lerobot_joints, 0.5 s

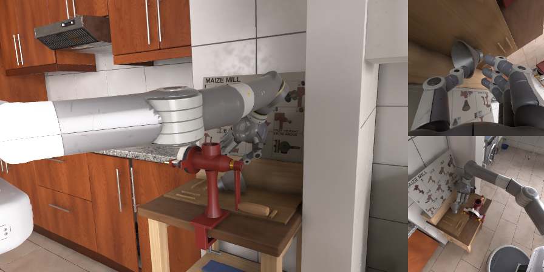R joints 44 88 95 53 150 -103 81, 780 -74 133, 8 52 -85, -78 57 27, 28, tips 0 -27 176, 30 25 178, 0 24 178, -30 24 178. Torso joints 794. Base. Camera 10 -628 389, 73 66 -18, 66 -75 -4
{"j1.pos": 44.2, "j2.pos": 88.3, "j3.pos": 95.2, "j4.pos": 53.3, "j5.pos": 150.4, "j6.pos": -102.7, "j7.pos": 81.3, "grip.pos": 18, "thumb_x.pos": 0.0, "thumb_y.pos": -26.8, "thumb_z.pos": 175.9, "index_x.pos": 30.3, "index_y.pos": 24.7, "index_z.pos": 178.1, "middle_x.pos": 0.0, "middle_y.pos": 24.3, "middle_z.pos": 177.8, "ring_x.pos": -30.3, "ring_y.pos": 24.5, "ring_z.pos": 178.3, "t1.pos": 793.7, "forward.pos": 0.0, "left.pos": 0.0, "turn_left.pos": 0.0}

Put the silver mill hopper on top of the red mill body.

{"j1.pos": 43.9, "j2.pos": 89.3, "j3.pos": 94.6, "j4.pos": 54.2, "j5.pos": 149.0, "j6.pos": -100.6, "j7.pos": 80.8, "grip.pos": 17, "thumb_x.pos": 0.0, "thumb_y.pos": -25.8, "thumb_z.pos": 175.9, "index_x.pos": 30.3, "index_y.pos": 23.7, "index_z.pos": 178.1, "middle_x.pos": 0.0, "middle_y.pos": 23.3, "middle_z.pos": 177.8, "ring_x.pos": -30.3, "ring_y.pos": 23.9, "ring_z.pos": 178.4, "t1.pos": 793.7, "forward.pos": 0.0, "left.pos": 0.0, "turn_left.pos": 0.0}
